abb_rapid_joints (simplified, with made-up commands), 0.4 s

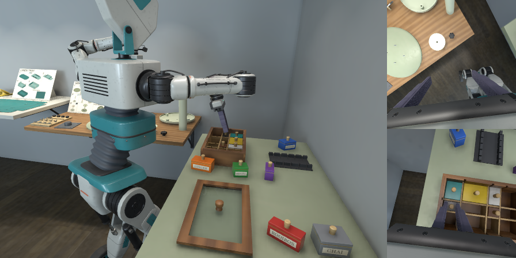R joints 91 39 -95 101 75 -96 125, 500 -241 82, 14 -28 -95, -90 -45 0, 25. L joints 142 66 -115 113 -63 103 -134, 360 320 276, 0 0 -100, 0 -100 0, 128. Torso joints 324. Camera -531 -839 480, 74 59 -32, 62 -78 2
T_ROB_R: MoveAbsJ [91.2,39.4,-95.3,100.8,75.1,-95.6,124.7], v10, fine, tool0;
T_ROB_R: g_MoveTo 24.6;
T_ROB_L: MoveAbsJ [141.5,65.8,-114.6,113.1,-62.5,103.4,-133.8], v10, fine, tool0;
T_ROB_L: g_MoveTo 128.0;
Set_torso [324.0];

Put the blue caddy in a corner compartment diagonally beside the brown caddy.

T_ROB_R: MoveAbsJ [94.8,47.0,-93.6,100.1,73.9,-93.9,103.2], v200, fine, tool0;
T_ROB_R: g_MoveTo 41.6;
